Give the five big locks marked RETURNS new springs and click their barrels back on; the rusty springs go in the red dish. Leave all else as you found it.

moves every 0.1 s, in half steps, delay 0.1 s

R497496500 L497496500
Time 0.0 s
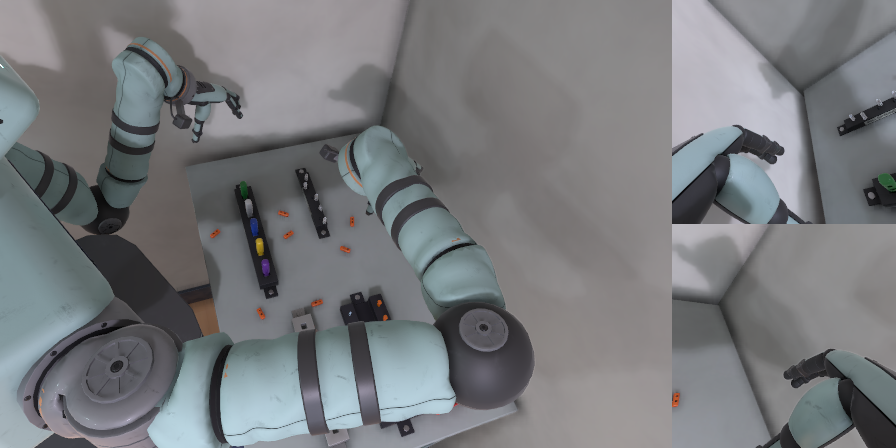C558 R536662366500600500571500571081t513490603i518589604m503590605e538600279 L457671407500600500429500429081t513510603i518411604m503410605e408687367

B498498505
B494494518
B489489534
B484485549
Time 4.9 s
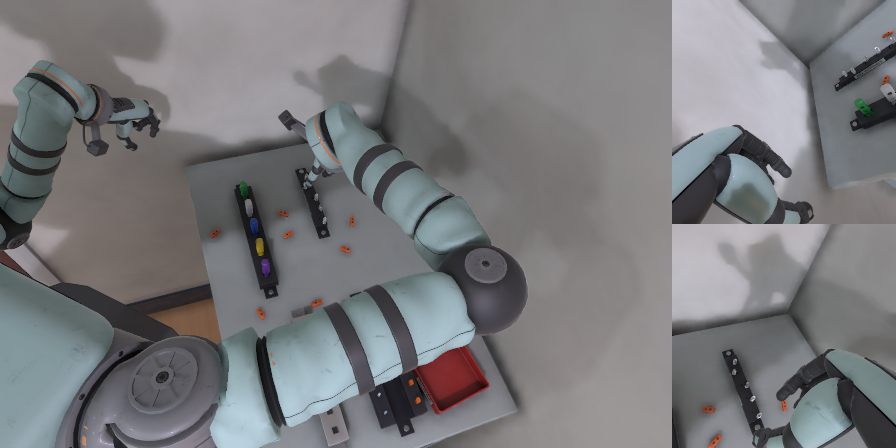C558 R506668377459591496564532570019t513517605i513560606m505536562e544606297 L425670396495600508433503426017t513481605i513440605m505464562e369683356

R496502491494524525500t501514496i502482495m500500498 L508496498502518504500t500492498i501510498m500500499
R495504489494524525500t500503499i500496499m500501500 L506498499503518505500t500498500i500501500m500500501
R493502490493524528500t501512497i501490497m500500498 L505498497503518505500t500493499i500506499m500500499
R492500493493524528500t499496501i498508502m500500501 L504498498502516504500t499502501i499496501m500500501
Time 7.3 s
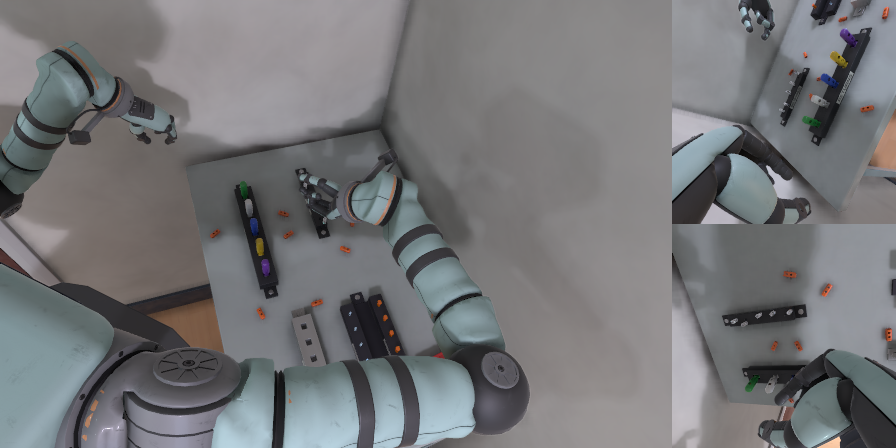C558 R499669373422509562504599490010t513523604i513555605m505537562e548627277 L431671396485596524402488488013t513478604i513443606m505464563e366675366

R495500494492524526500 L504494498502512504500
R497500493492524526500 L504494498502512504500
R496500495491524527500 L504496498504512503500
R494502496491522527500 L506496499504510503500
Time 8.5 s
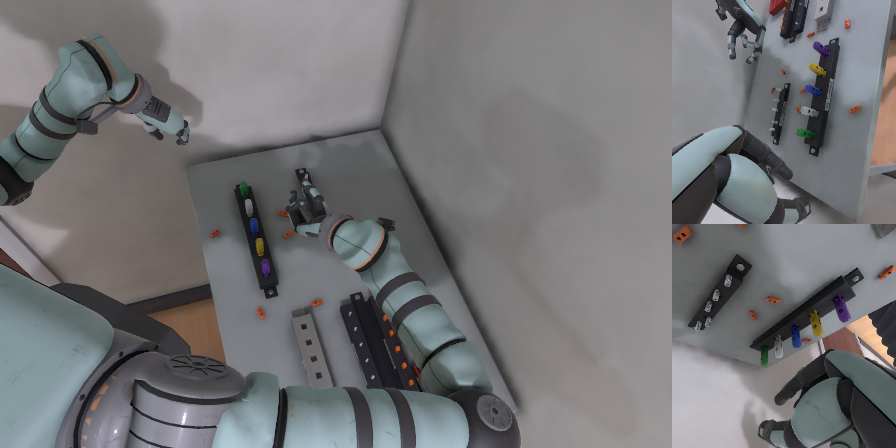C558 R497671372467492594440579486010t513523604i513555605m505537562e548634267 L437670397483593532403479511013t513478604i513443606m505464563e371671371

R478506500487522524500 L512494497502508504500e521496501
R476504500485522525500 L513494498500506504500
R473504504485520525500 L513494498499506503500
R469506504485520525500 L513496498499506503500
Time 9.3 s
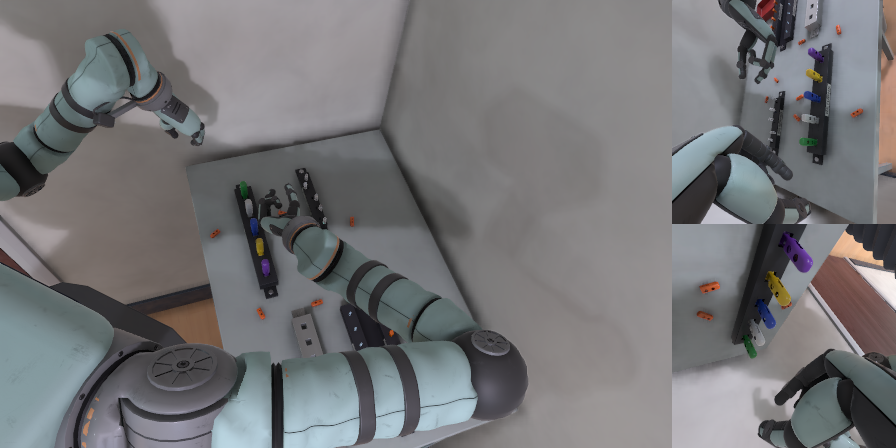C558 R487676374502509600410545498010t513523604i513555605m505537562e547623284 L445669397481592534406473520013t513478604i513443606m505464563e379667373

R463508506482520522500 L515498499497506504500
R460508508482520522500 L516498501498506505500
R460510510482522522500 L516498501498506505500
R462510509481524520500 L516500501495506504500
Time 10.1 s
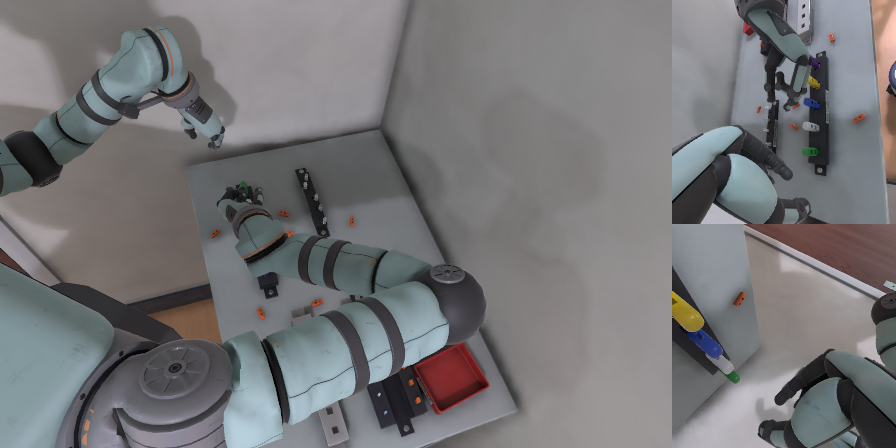C558 R473683378529541587404517524010t513523604i513555605m505537562e539629305 L453670398476592531412466532013t513478604i513443606m505464563e387661375

R475508517486530513500 L518506505494514505500
R477506517488530512500 L515508504494516505500e514482507
R478506519491532513500 L515510504495518504500e513482509
R480504518493534512500 L515510504495520503500e514482507
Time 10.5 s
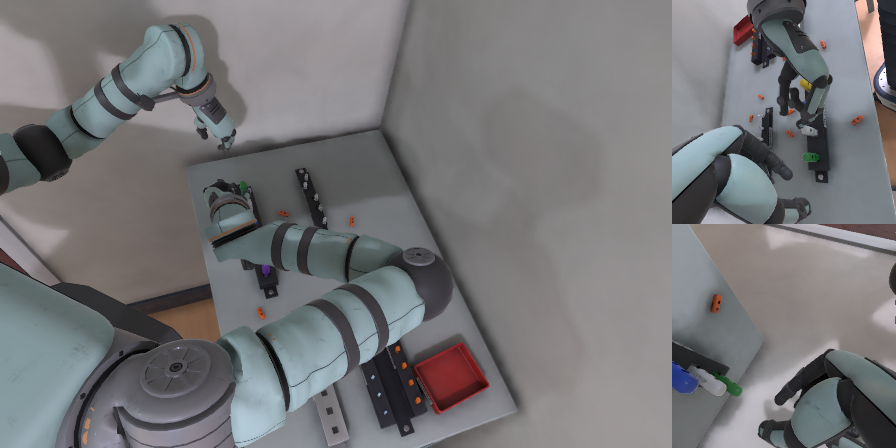C558 R468685381541551575410512541010t513523604i513555605m505537562e534634311 L456672399475593529417464542013t513478604i513443606m505464563e390659376

R483502519493532512500 L516510501493520503500e514480507
R483500519493532514500 L515512499492520502500e517482503
R484502518496534515500 L515514499492522502500e515484504
R484502517496532515500 L514514498491524500500e515484504
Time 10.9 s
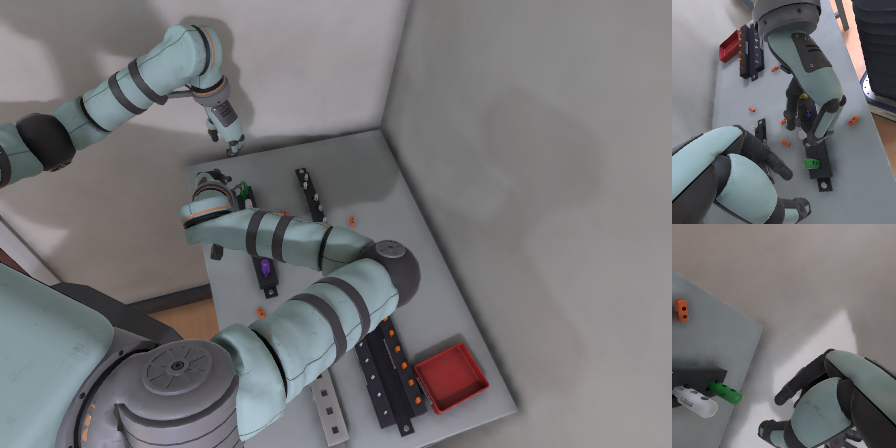C558 R465687386553562558424505565010t513523604i513555605m505537562e524644318 L461676400477594527426465558013t513478604i513443606m505464563e394654378

R483502515496532515500 L513516496491524500500e515488499
R484502512494532516500 L513516494493524499500e515488499
R485502510494532516500 L512516492492524497500e513484500
R486504507494532516500 L513516490492524497500e513484500
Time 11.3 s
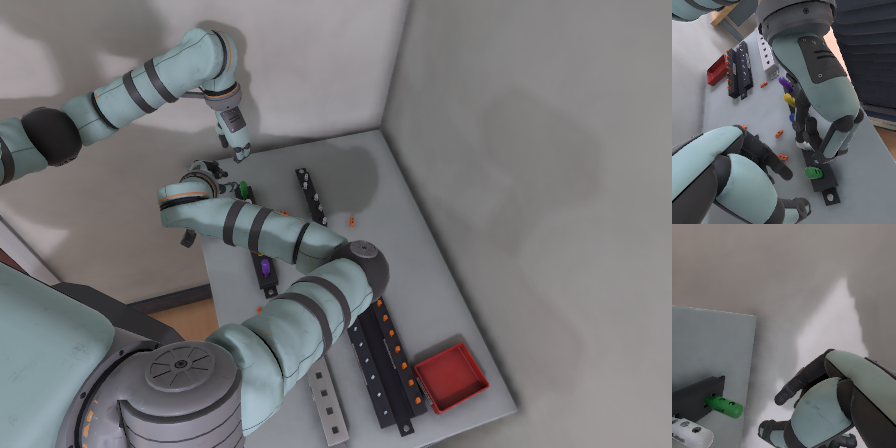C558 R461688389558571541442500581010t513523604i513555605m505537562e515651322 L464681399482595525439469573013t513478604i513443606m505464563e397651378

R485506505492530515500 L512516488492524497500e515486499
R486506502492526515500 L509516487492522497500e516492497
R487504502494524512500 L508514489492518497500
R488502499495518509500 L506508490494514496500
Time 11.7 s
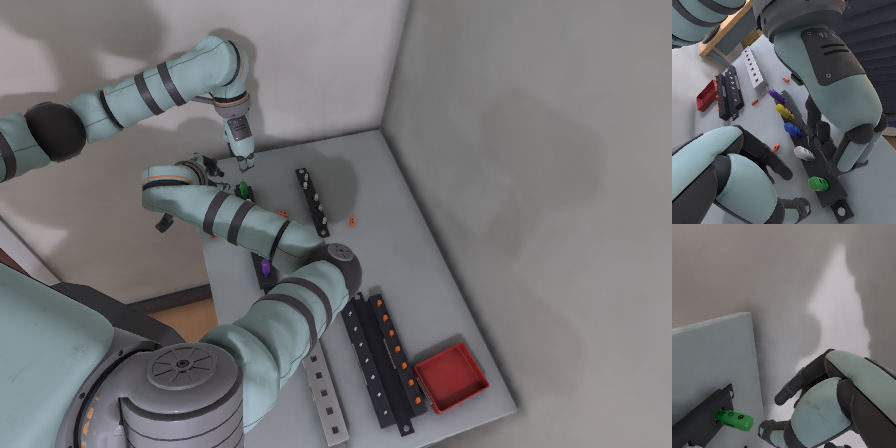C558 R459690390556579524461499592010t513523604i513555605m505537562e507657323 L467685397488597521452476584013t513478604i513443606m505464563e400649377

R492500497496512506500 L505504491496510497500
hold
L498498496
hold
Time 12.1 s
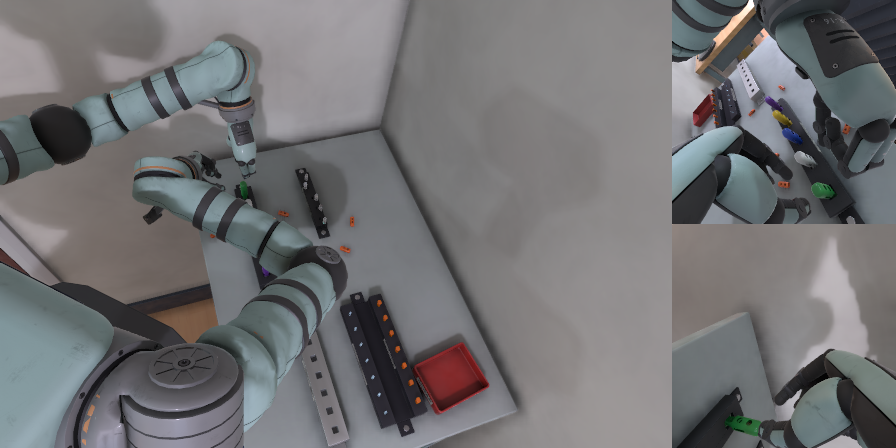C558 R457691390555582518469500595010t513523604i513555605m505537562e505659323 L468686396490598519457479588013t513478604i513443606m505464563e401649377

hold
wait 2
R499496498 L498494496
R499494498 L498492496
L498494496
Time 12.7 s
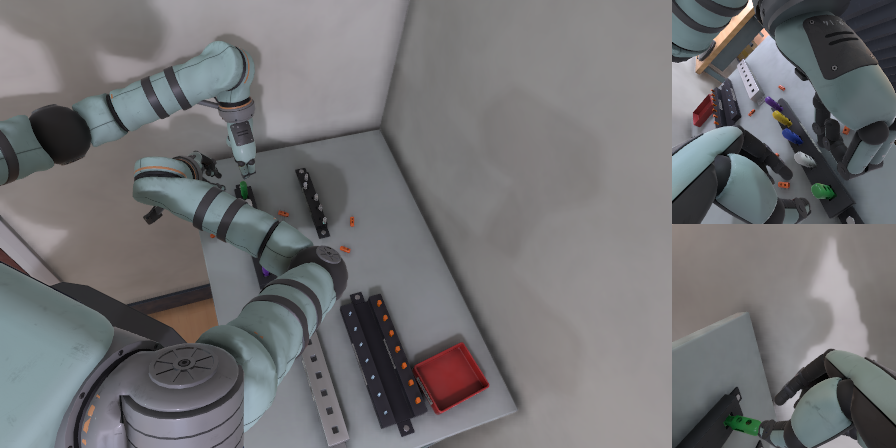C558 R457691390555582518469500595010t513523604i513555605m505537562e505658323 L468686396490598519457479588013t513478604i513443606m505464563e401649377

hold
hold
R503510501502500495500e500496504 L497512499497504499500
R507526505505500487500e495498504 L497528499495506498500
R512542512508500479500e488504503 L498538496494506496500
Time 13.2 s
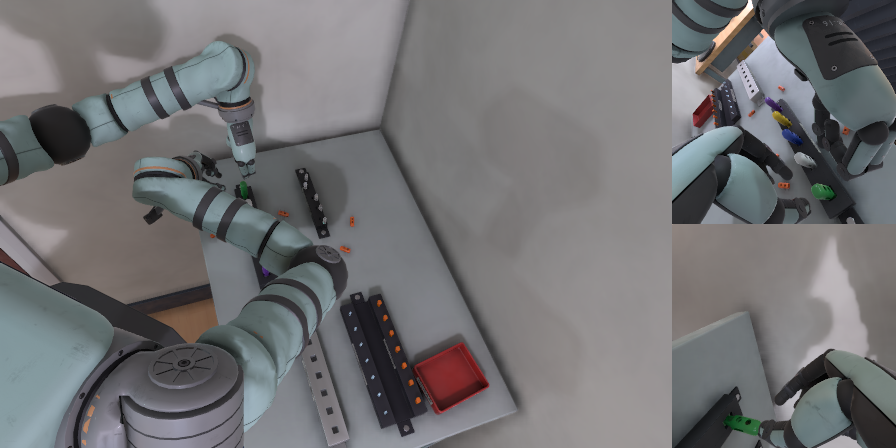C558 R458692390556581518469500595010t513523604i513555605m505537562e505658324 L468687396491598519458479588013t513478604i513443606m505464563e401649377

R516552515509500476500e484506503 L498540496496508497500
R517548512508500479500e487506504 L499536498497504499500
R518536509507500486500e492502502 L499530498
R519528507504500494500 L498526496
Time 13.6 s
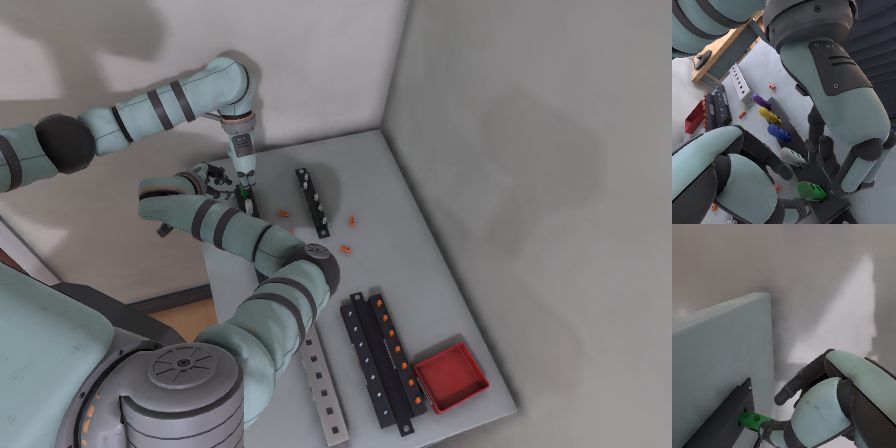C558 R461702393569569522469500595010t513523604i513555605m505537562e502659324 L468696395493599515461483591013t513478604i513443606m505464563e403652374

R520522506 L496520497
R520516504 L496510497
R515510504
R507506501
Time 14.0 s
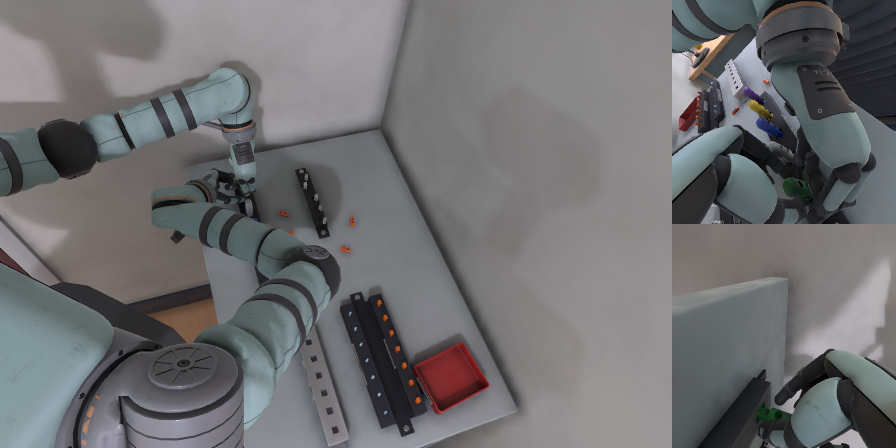C558 R466708395570567523469500595010t513523604i513555605m505537562e503660324 L468701395493599515461483591013t513478604i513443606m505464563e404653373

R502500499 L499496498
hold
hold
Rt500503500i500498500 Lt500498501i500504500
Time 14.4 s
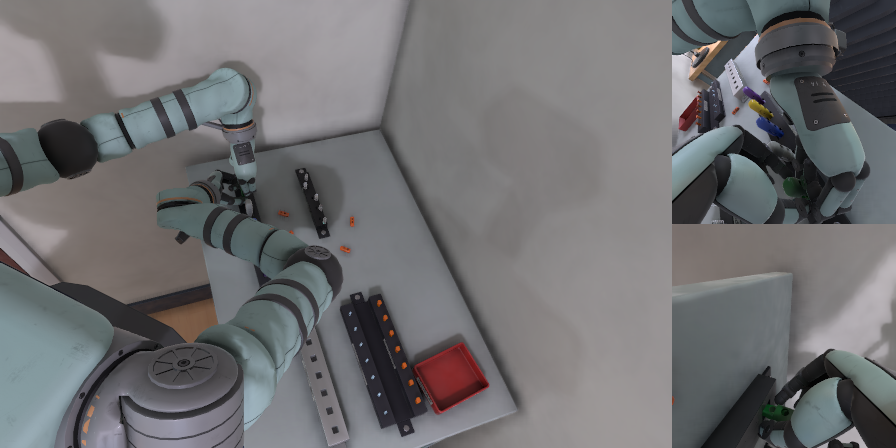C558 R467709396570567523469500595010t513523604i513555605m505537562e503659324 L468701396493599515461483591013t513478604i513443606m505464563e404653373

Rt500505500i500496500 Lt500496501i501506500
R499498498t500505500 Lt500495500
Rt500503500i500496500 Lt500494500i501506500
Rt500499500i500496500 Lt500494500i500501500
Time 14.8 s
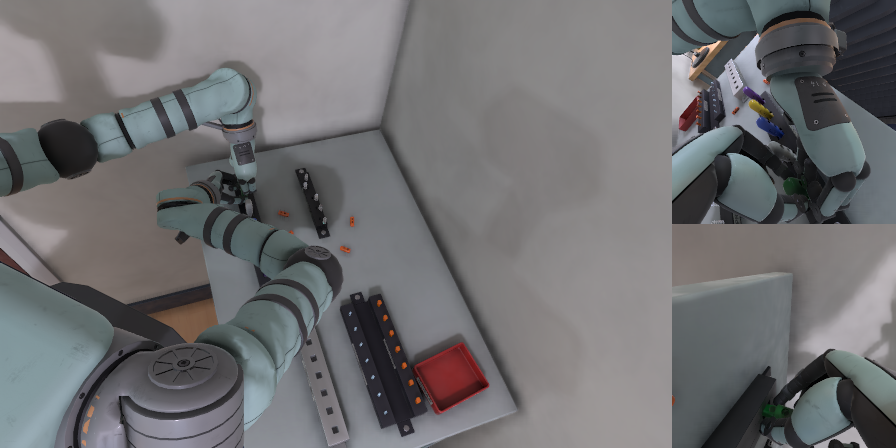C558 R467709395570567523469500595005t512526605i513552605m505537562e503659323 L468701395493599515461483591006t513474605i513447606m505464563e404653373

Ri500496500 Lt500499500i500502500
Rt501508498i501495498 Lt501488496i502515495m500500499
Rt502517495i503487495m500500497 Lt503476489i505527487m500500497
Rt502518494i503486494 Lt504468483i507534480
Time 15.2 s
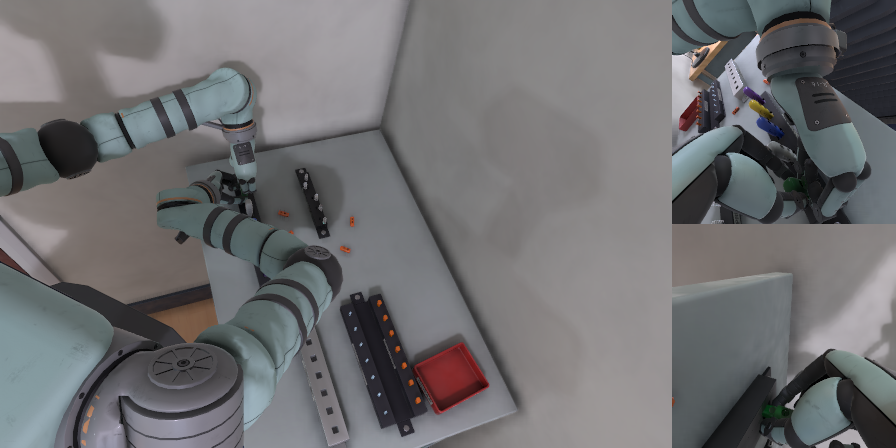C558 R467709396570567523469500595003t513527605i514549605m505537562e503659323 L468701395493599515461483591003t513472604i513449606m505464562e404653373

R499502498 Lm500500497
R499506498t501519493i502483493m500500497 Lt504468483i507533481m500500497
R498510496t502522491i503481491 L497492499500494500500
R501512497t503525489i504478489m500500497 L497488499500488500500m500500497
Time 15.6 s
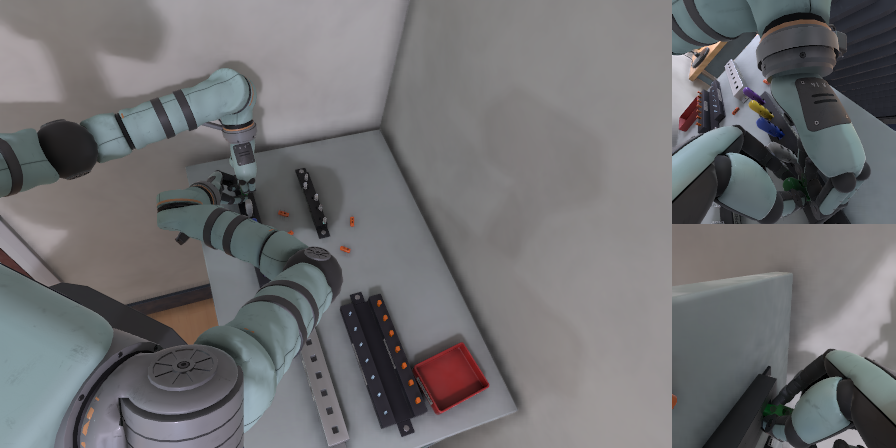C558 R467709395571567524469499595000t512530604i513548604m505537558e503660323 L468701395493599515460483590002t513471604i513450605m505463558e403653373

R501512497t504526488i505476487m500500497 L499488498499490498500
Rt505529485i506474485 L500484500
Rt505530484i506472484m500500498 L500478500m500500498
Ri506473484m500500498 L502476499
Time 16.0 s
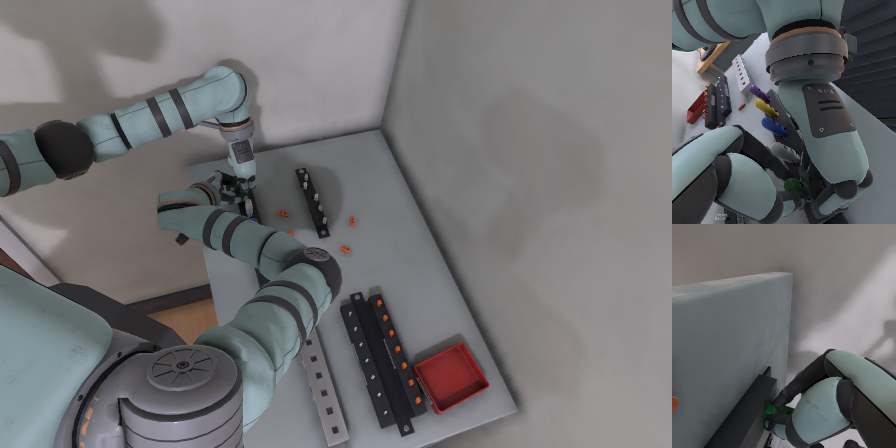C558 R467709396571567524469498595000t511531604i514547604m505537555e503660323 L468699395493599514456484588002t512472604i513450606m505463556e402653373

Rm500500498 L501478497
L499484498m500500498
hold
L498496501
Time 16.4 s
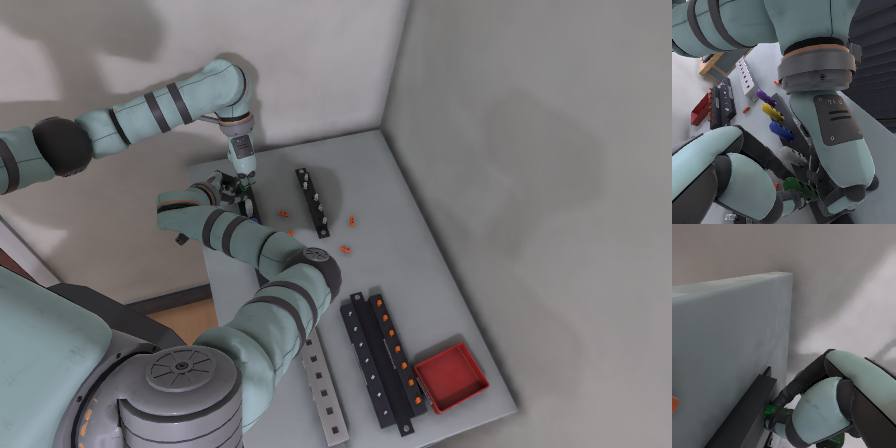C558 R467709396571566524469498595000t511531603i514547604m505537554e503660323 L468696395493599514456484588002t512471604i513450606m505463554e402653374

hold
hold
hold
hold
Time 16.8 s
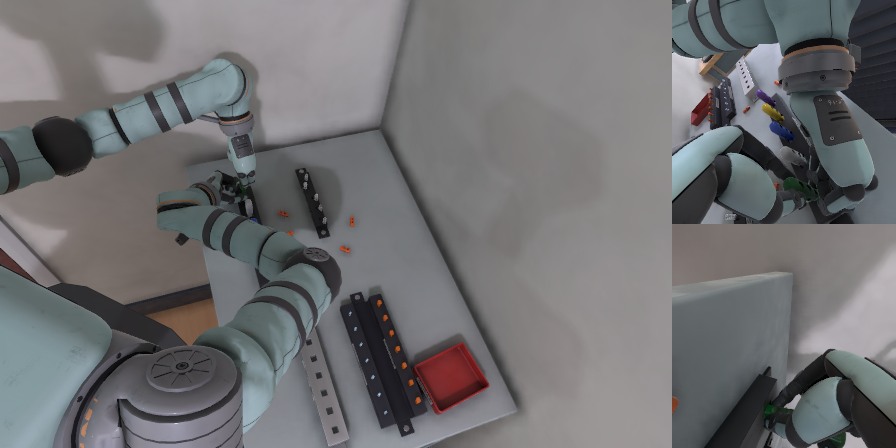C558 R467709396571566524469498595000t511531604i514547604m505537553e503660323 L468696395493599514456484588002t512471604i513450606m505463553e402652374

L500498500
hold
L500498500
hold
